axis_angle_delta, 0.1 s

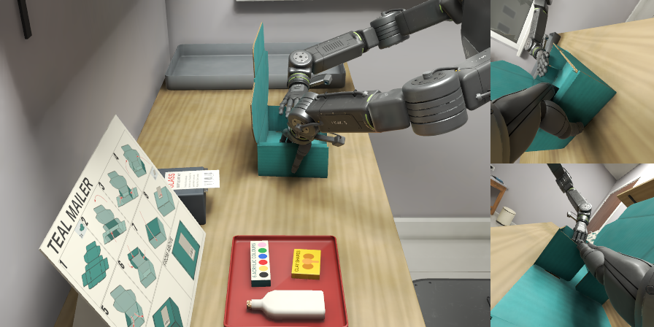R 508 -130 18, -5 48 -88, 17 87 47, 22, tips 40 90 61, 22 120 81, 3 128 87, -15 122 82, -34 103 69. L 535 113 29, 25 -4 -97, 7 100 -3, 27, tips 13 -24 104, 18 -64 105, 3 -64 106, -11 -60 102, -23 -55 92. Camera 569 1424 719, 5 -88 -46, -100 -5 -3

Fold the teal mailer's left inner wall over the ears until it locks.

right position: -0.1 0.0 -0.5; rotation: -0.45 0.89 -0.02 0.9; gripper: 2.3; thumb: 0.0 -0.1 0.2; index: 0.0 0.0 0.0; middle: 0.0 0.1 -0.2; ring: 0.0 0.0 0.0; little: 0.0 -0.1 0.0
left position: 0.1 0.2 0.0; rotation: -0.99 0.14 0.00 2.2; gripper: 2.4; thumb: 0.0 -0.4 0.0; index: 0.0 -0.1 0.0; middle: 0.0 0.0 0.0; ring: 0.0 0.0 0.0; little: 0.0 -0.1 0.0
